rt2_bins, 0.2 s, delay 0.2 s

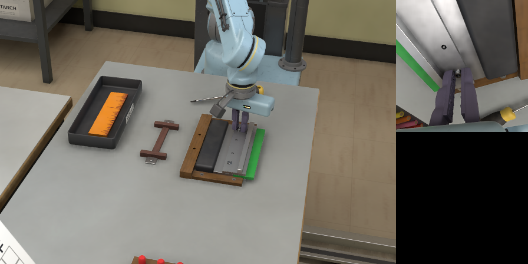R 524 99 33, 0 0 -100, -19 -98 0, 9. Camera 1795 258 903, -80 -16 -57, -21 98 3

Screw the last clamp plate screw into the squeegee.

0 127 129 127 128 129 49 225
